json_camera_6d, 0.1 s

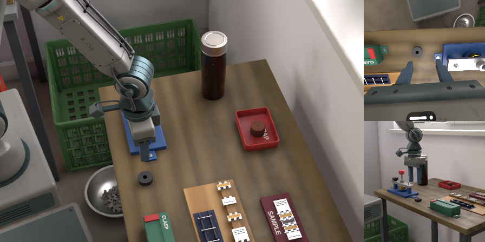R -92 59 1384, 2 65 76, -28 -72 63, 49. Base. Camera 1180, -2 -66 -75
{"arm": {"position": [-0.092, 0.059, 1.384], "rotation": [-0.960, 0.220, -0.171, -0.279, -0.724, 0.631], "gripper": 0.049}, "base": [0.000, 0.000, 0.000]}

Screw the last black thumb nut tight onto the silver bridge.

{"arm": {"position": [-0.089, 0.099, 1.405], "rotation": [-0.845, 0.414, -0.338, -0.534, -0.629, 0.565], "gripper": 0.049}, "base": [0.000, 0.000, 0.000]}
